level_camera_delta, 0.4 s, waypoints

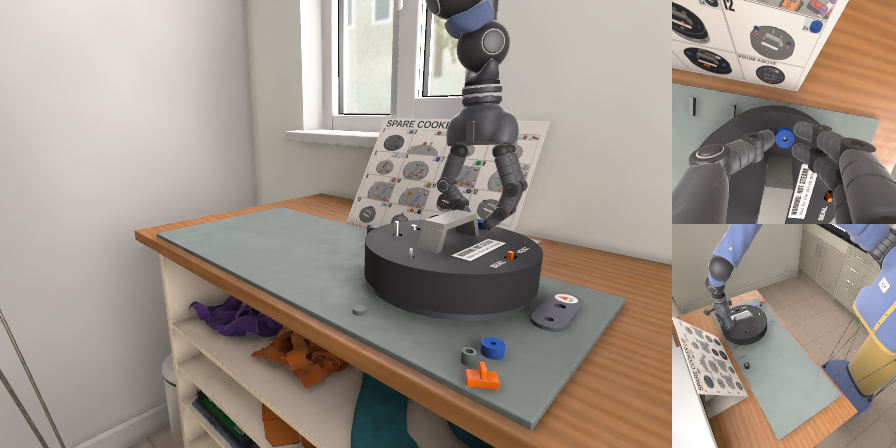R 240 175 675, 6 100 -4, 78 -7 -62, 23, tips 0 -24 177, 15 22 178, -15 22 178. Base. Camera 278, 0 27 96, 100 1 0

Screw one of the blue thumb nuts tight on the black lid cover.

R499502500502476502499t500501500i500500500m500500500 B500500500
